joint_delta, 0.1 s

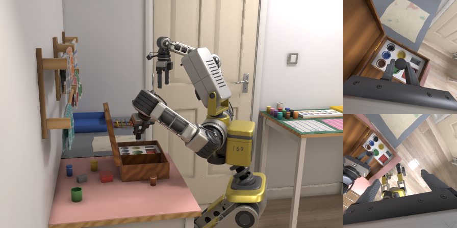R joints 163 28 -128 79 -32 109 -141, 357 -189 377, 0 0 -100, 0 -100 0, 110. L joints 131 24 -112 113 -81 46 44, 432 -28 160, 40 -41 -82, -71 -71 0, 27. Torso joints 248. Base. Camera -196 1632 716, 26 -93 -25, -96 -27 2

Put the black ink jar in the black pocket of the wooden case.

L487492499479499498487495 B500500500
